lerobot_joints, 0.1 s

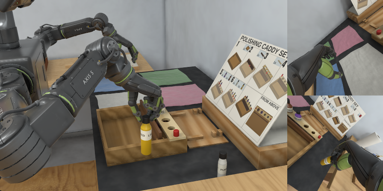R joints 98 79 -74 132 83 -80 44, 387 -274 224, 0 0 -100, 98 18 0, 13, tips 15 33 124, 24 59 125, 5 61 125, -10 43 56, -22 42 51. L joints 89 87 -74 114 -101 70 -152, 440 406 190, 0 0 -100, -100 0 0, 65, tips 15 -7 124, 21 -87 125, 4 -87 125, -13 -87 122, -28 -90 109. Torso joints 374. Base. Camera 244 -988 591, 18 91 -39, 98 -21 -5
{"right_j1.pos": 98.4, "right_j2.pos": 79.4, "right_j3.pos": -73.5, "right_j4.pos": 132.3, "right_j5.pos": 82.7, "right_j6.pos": -80.1, "right_j7.pos": 43.8, "right_grip.pos": 13, "right_thumb_x.pos": 15.1, "right_thumb_y.pos": 32.7, "right_thumb_z.pos": 123.8, "right_index_x.pos": 23.7, "right_index_y.pos": 59.4, "right_index_z.pos": 125.2, "right_middle_x.pos": 5.4, "right_middle_y.pos": 61.5, "right_middle_z.pos": 124.6, "right_ring_x.pos": -10.1, "right_ring_y.pos": 42.6, "right_ring_z.pos": 56.0, "right_little_x.pos": -21.9, "right_little_y.pos": 42.0, "right_little_z.pos": 50.9, "left_j1.pos": 89.0, "left_j2.pos": 87.3, "left_j3.pos": -74.5, "left_j4.pos": 114.1, "left_j5.pos": -100.9, "left_j6.pos": 70.5, "left_j7.pos": -151.6, "left_grip.pos": 68, "left_thumb_x.pos": 15.2, "left_thumb_y.pos": -6.9, "left_thumb_z.pos": 124.1, "left_index_x.pos": 21.2, "left_index_y.pos": -87.1, "left_index_z.pos": 125.2, "left_middle_x.pos": 3.8, "left_middle_y.pos": -87.4, "left_middle_z.pos": 125.2, "left_ring_x.pos": -13.0, "left_ring_y.pos": -87.3, "left_ring_z.pos": 121.5, "left_little_x.pos": -28.1, "left_little_y.pos": -89.5, "left_little_z.pos": 109.2, "t1.pos": 374.2, "forward.pos": 0.0, "left.pos": 0.0, "turn_left.pos": 0.0}

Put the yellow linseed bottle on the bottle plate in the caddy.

{"right_j1.pos": 98.3, "right_j2.pos": 73.6, "right_j3.pos": -74.3, "right_j4.pos": 131.5, "right_j5.pos": 80.0, "right_j6.pos": -81.6, "right_j7.pos": 48.9, "right_grip.pos": 0, "right_thumb_x.pos": 17.1, "right_thumb_y.pos": 51.1, "right_thumb_z.pos": 117.1, "right_index_x.pos": 21.9, "right_index_y.pos": 49.7, "right_index_z.pos": 121.6, "right_middle_x.pos": 5.3, "right_middle_y.pos": 52.7, "right_middle_z.pos": 120.8, "right_ring_x.pos": -10.6, "right_ring_y.pos": 42.1, "right_ring_z.pos": 56.5, "right_little_x.pos": -21.3, "right_little_y.pos": 41.2, "right_little_z.pos": 51.5, "left_j1.pos": 89.0, "left_j2.pos": 87.4, "left_j3.pos": -74.5, "left_j4.pos": 114.1, "left_j5.pos": -100.9, "left_j6.pos": 70.4, "left_j7.pos": -151.6, "left_grip.pos": 68, "left_thumb_x.pos": 15.2, "left_thumb_y.pos": -6.6, "left_thumb_z.pos": 124.0, "left_index_x.pos": 21.2, "left_index_y.pos": -87.5, "left_index_z.pos": 125.2, "left_middle_x.pos": 3.8, "left_middle_y.pos": -87.3, "left_middle_z.pos": 125.1, "left_ring_x.pos": -13.0, "left_ring_y.pos": -87.5, "left_ring_z.pos": 121.5, "left_little_x.pos": -28.0, "left_little_y.pos": -89.5, "left_little_z.pos": 109.2, "t1.pos": 374.3, "forward.pos": 0.1, "left.pos": 0.0, "turn_left.pos": 0.0}
